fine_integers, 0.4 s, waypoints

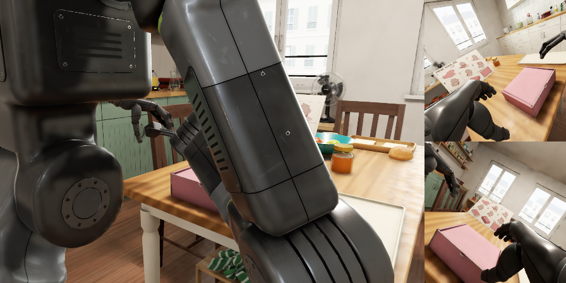R 348 -40 145, 51 26 -82, 80 19 56, 80, tips 15 -1 124, 21 94 126, 4 95 125, -13 94 122, -27 96 107. L 398 233 168, 9 -35 -93, -84 48 -26, 80, tips 15 1 125, 21 -94 126, 4 -95 125, -12 -95 122, -28 -95 107. Base. Camera -218 -454 353, 78 59 -22, 61 -79 1
34800,-3976,14455,16704,22082,7873,8000,1509,-68,12421,2114,9383,12562,400,9482,12532,-1263,9449,12182,-2747,9575,10669,39837,23346,16831,14614,-26142,5437,8038,1473,107,12466,2095,-9408,12551,395,-9453,12545,-1245,-9452,12201,-2756,-9527,10691,0,0,0

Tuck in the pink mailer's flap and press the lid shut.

37444,-13202,16030,16407,25741,6436,8004,1539,-70,12409,2107,9377,12549,408,9556,12566,-1261,9465,12180,-2816,9589,10716,39918,23347,16787,14617,-26188,5425,8051,1479,95,12469,2090,-9470,12539,399,-9474,12545,-1241,-9472,12199,-2750,-9510,10654,-2,11,1
